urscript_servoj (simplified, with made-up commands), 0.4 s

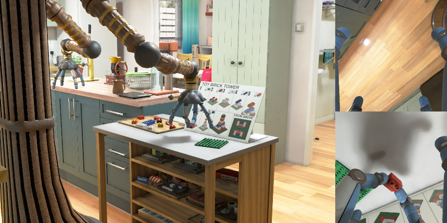R joints 72 49 -101 90 49 -81 2, 604 -403 77, 0 1 -100, 92 38 0, 26, tips 0 -22 178, 116 0 177, 0 24 178, -115 0 177. L joints -3 47 86 97 -48 -98 1, 454 674 188, 0 0 -100, 0 -100 0, 195, tips 0 110 179, 110 0 179, 0 -110 179, -110 0 179. Torso joints 568. Base. Camera -771 -1884 529, 62 76 -19, 77 -64 0
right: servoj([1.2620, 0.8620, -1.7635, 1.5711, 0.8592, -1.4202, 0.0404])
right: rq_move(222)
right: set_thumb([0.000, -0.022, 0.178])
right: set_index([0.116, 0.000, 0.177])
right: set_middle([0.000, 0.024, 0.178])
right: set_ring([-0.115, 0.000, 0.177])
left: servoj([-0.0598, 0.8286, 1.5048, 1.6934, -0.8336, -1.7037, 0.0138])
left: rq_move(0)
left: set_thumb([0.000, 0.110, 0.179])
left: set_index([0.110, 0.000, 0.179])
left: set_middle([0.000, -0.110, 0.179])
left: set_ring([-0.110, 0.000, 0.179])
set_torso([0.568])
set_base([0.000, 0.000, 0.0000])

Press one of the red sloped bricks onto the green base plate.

right: servoj([1.2524, 0.9348, -1.6852, 1.3466, 0.9644, -1.3436, -0.1917])
right: rq_move(241)
right: set_thumb([0.000, -0.008, 0.170])
right: set_middle([0.000, 0.002, 0.166])
left: servoj([-0.0602, 0.8294, 1.5038, 1.6958, -0.8347, -1.7054, 0.0129])
set_torso([0.567])
